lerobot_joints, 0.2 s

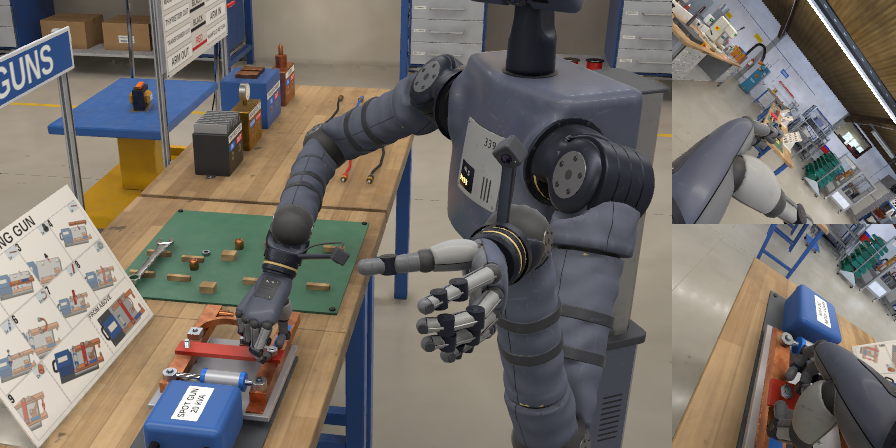R joints 38 53 -69 121 38 -52 25, 423 -128 54, 0 -1 -100, 72 69 -1, 15, tips 17 26 107, 17 68 108, 6 44 74, -10 40 66, -22 39 59. L joints 20 21 31 141 -6 -74 94, 462 488 501, 100 7 4, 8 -99 -11, 96, tips 15 12 123, 21 -106 124, 4 -106 125, -13 -107 122, -28 -104 102. Torso joints 774. Base. Camera 737 1124 872, -30 -86 -41, -95 33 -1
{"right_j1.pos": 37.9, "right_j2.pos": 53.1, "right_j3.pos": -69.1, "right_j4.pos": 120.9, "right_j5.pos": 38.1, "right_j6.pos": -51.9, "right_j7.pos": 25.1, "right_grip.pos": 16, "right_thumb_x.pos": 16.8, "right_thumb_y.pos": 25.8, "right_thumb_z.pos": 106.7, "right_index_x.pos": 17.1, "right_index_y.pos": 68.5, "right_index_z.pos": 107.7, "right_middle_x.pos": 6.4, "right_middle_y.pos": 43.7, "right_middle_z.pos": 74.1, "right_ring_x.pos": -9.8, "right_ring_y.pos": 39.9, "right_ring_z.pos": 66.2, "right_little_x.pos": -21.5, "right_little_y.pos": 39.3, "right_little_z.pos": 59.2, "left_j1.pos": 20.4, "left_j2.pos": 21.1, "left_j3.pos": 30.6, "left_j4.pos": 140.6, "left_j5.pos": -5.9, "left_j6.pos": -74.3, "left_j7.pos": 93.9, "left_grip.pos": 100, "left_thumb_x.pos": 15.0, "left_thumb_y.pos": 12.0, "left_thumb_z.pos": 123.1, "left_index_x.pos": 21.1, "left_index_y.pos": -105.6, "left_index_z.pos": 124.2, "left_middle_x.pos": 4.0, "left_middle_y.pos": -106.2, "left_middle_z.pos": 125.3, "left_ring_x.pos": -12.6, "left_ring_y.pos": -106.9, "left_ring_z.pos": 121.5, "left_little_x.pos": -28.2, "left_little_y.pos": -104.4, "left_little_z.pos": 102.2, "t1.pos": 774.4, "forward.pos": 0.0, "left.pos": 0.0, "turn_left.pos": 0.0}

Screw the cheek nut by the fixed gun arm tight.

{"right_j1.pos": 51.0, "right_j2.pos": 54.8, "right_j3.pos": -81.0, "right_j4.pos": 114.5, "right_j5.pos": 63.6, "right_j6.pos": -41.5, "right_j7.pos": -5.8, "right_grip.pos": 15, "right_thumb_x.pos": 16.8, "right_thumb_y.pos": 25.8, "right_thumb_z.pos": 106.7, "right_index_x.pos": 17.1, "right_index_y.pos": 68.5, "right_index_z.pos": 107.6, "right_middle_x.pos": 6.4, "right_middle_y.pos": 43.7, "right_middle_z.pos": 74.2, "right_ring_x.pos": -9.9, "right_ring_y.pos": 39.9, "right_ring_z.pos": 66.0, "right_little_x.pos": -21.5, "right_little_y.pos": 38.8, "right_little_z.pos": 59.2, "left_j1.pos": 20.3, "left_j2.pos": 21.0, "left_j3.pos": 30.6, "left_j4.pos": 140.6, "left_j5.pos": -6.0, "left_j6.pos": -74.1, "left_j7.pos": 94.0, "left_grip.pos": 100, "left_thumb_x.pos": 15.0, "left_thumb_y.pos": 11.9, "left_thumb_z.pos": 123.1, "left_index_x.pos": 21.1, "left_index_y.pos": -105.6, "left_index_z.pos": 124.2, "left_middle_x.pos": 4.0, "left_middle_y.pos": -106.2, "left_middle_z.pos": 125.3, "left_ring_x.pos": -12.6, "left_ring_y.pos": -106.9, "left_ring_z.pos": 121.5, "left_little_x.pos": -28.2, "left_little_y.pos": -104.4, "left_little_z.pos": 102.2, "t1.pos": 775.1, "forward.pos": 0.0, "left.pos": -0.1, "turn_left.pos": 0.0}
